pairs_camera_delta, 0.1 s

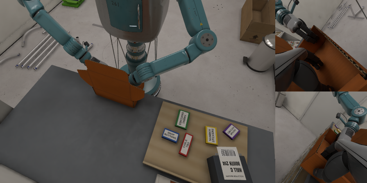R -183 -88 882, 11 56 82, 92 26 -30, 16, tips 15 33 123, 21 64 125, 5 64 125. L -68 6 848, -5 66 75, 94 28 -19, 61, tips 16 -9 125, 21 -86 126, 4 -84 125. Base. Camera 1499, -3 -53 -85

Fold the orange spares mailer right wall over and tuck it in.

R: position x=-1 y=-3 z=-6 grip=-15 thumb thumb_x=+3 thumb_y=+26 thumb_z=-10 index index_x=-1 index_y=-21 index_z=-8 middle middle_x=+0 middle_y=-11 middle_z=-4 | L: position x=+4 y=+5 z=+9 rotation rx=+0.0 ry=+0.6 rz=-0.3 grip=-14 thumb thumb_x=+0 thumb_y=-3 thumb_z=+0 index index_x=+1 index_y=+6 index_z=+0 middle middle_x=-1 middle_y=+0 middle_z=+0 | base forward=+0 left=+0 turn_left=+0.0
